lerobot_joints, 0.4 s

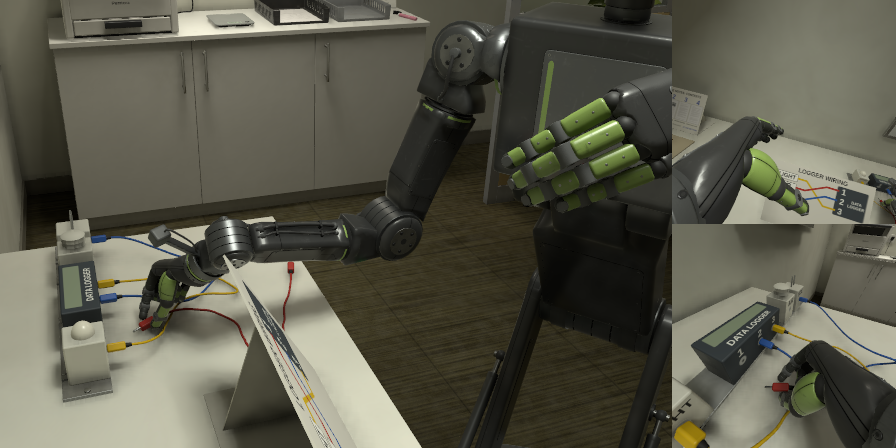R joints 12 13 26 85 -33 -75 102, 433 -580 24, 45 -24 -86, -47 -88 0, 4, tips 4 33 123, 17 59 125, 7 45 63, -10 43 56, -22 42 51. L joints 64 22 -15 105 62 -89 56, 528 73 492, 4 -76 -65, -98 9 -16, 96, tips 15 12 123, 21 -106 124, 4 -106 125, -13 -107 122, -28 -104 102. Torso joints 446. Base. Camera 1120 249 719, -75 -49 -45, -56 83 2
{"right_j1.pos": 12.3, "right_j2.pos": 13.0, "right_j3.pos": 26.2, "right_j4.pos": 84.5, "right_j5.pos": -32.7, "right_j6.pos": -75.0, "right_j7.pos": 102.5, "right_grip.pos": 4, "right_thumb_x.pos": 3.7, "right_thumb_y.pos": 33.5, "right_thumb_z.pos": 122.8, "right_index_x.pos": 17.0, "right_index_y.pos": 59.0, "right_index_z.pos": 125.3, "right_middle_x.pos": 6.7, "right_middle_y.pos": 45.0, "right_middle_z.pos": 62.6, "right_ring_x.pos": -9.9, "right_ring_y.pos": 42.7, "right_ring_z.pos": 55.9, "right_little_x.pos": -22.1, "right_little_y.pos": 41.9, "right_little_z.pos": 51.1, "left_j1.pos": 63.9, "left_j2.pos": 21.7, "left_j3.pos": -15.2, "left_j4.pos": 104.7, "left_j5.pos": 62.1, "left_j6.pos": -88.7, "left_j7.pos": 56.3, "left_grip.pos": 100, "left_thumb_x.pos": 15.0, "left_thumb_y.pos": 12.0, "left_thumb_z.pos": 123.1, "left_index_x.pos": 21.1, "left_index_y.pos": -105.6, "left_index_z.pos": 124.2, "left_middle_x.pos": 4.0, "left_middle_y.pos": -106.2, "left_middle_z.pos": 125.3, "left_ring_x.pos": -12.6, "left_ring_y.pos": -106.9, "left_ring_z.pos": 121.5, "left_little_x.pos": -28.1, "left_little_y.pos": -104.4, "left_little_z.pos": 102.2, "t1.pos": 445.6, "forward.pos": 0.0, "left.pos": 0.0, "turn_left.pos": 0.0}

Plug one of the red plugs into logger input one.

{"right_j1.pos": 11.6, "right_j2.pos": 12.9, "right_j3.pos": 26.9, "right_j4.pos": 92.2, "right_j5.pos": -31.1, "right_j6.pos": -79.8, "right_j7.pos": 97.6, "right_grip.pos": 33, "right_thumb_x.pos": 13.7, "right_thumb_y.pos": 14.7, "right_thumb_z.pos": 124.3, "right_index_x.pos": 16.0, "right_index_y.pos": 79.0, "right_index_z.pos": 125.3, "right_middle_x.pos": 5.7, "right_middle_y.pos": 44.4, "right_middle_z.pos": 71.5, "right_ring_x.pos": -9.9, "right_ring_y.pos": 40.7, "right_ring_z.pos": 61.9, "right_little_x.pos": -20.9, "right_little_y.pos": 39.1, "right_little_z.pos": 57.9, "left_j1.pos": 63.9, "left_j2.pos": 21.7, "left_j3.pos": -15.2, "left_j4.pos": 104.7, "left_j5.pos": 62.0, "left_j6.pos": -88.7, "left_j7.pos": 56.3, "left_grip.pos": 100, "left_thumb_x.pos": 15.0, "left_thumb_y.pos": 11.9, "left_thumb_z.pos": 123.1, "left_index_x.pos": 21.1, "left_index_y.pos": -105.6, "left_index_z.pos": 124.2, "left_middle_x.pos": 4.0, "left_middle_y.pos": -106.2, "left_middle_z.pos": 125.3, "left_ring_x.pos": -12.6, "left_ring_y.pos": -106.9, "left_ring_z.pos": 121.5, "left_little_x.pos": -28.1, "left_little_y.pos": -104.4, "left_little_z.pos": 102.2, "t1.pos": 445.7, "forward.pos": 0.1, "left.pos": -0.1, "turn_left.pos": 0.0}
